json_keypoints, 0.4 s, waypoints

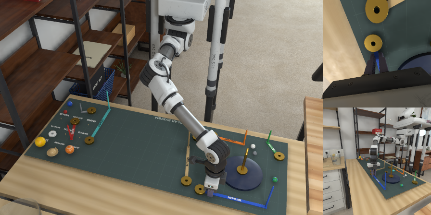R 795 276 21, 1 0 -100, -100 1 -1, 11. Base. Camera 1542 305 1086, -72 -21 -66, -29 96 0
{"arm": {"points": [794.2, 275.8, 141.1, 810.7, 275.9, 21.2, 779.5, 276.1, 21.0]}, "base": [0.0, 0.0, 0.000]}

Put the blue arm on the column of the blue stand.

{"arm": {"points": [768.3, 300.7, 268.4, 778.8, 301.8, 148.4, 758.4, 300.4, 148.4]}, "base": [0.0, 0.1, 0.000]}
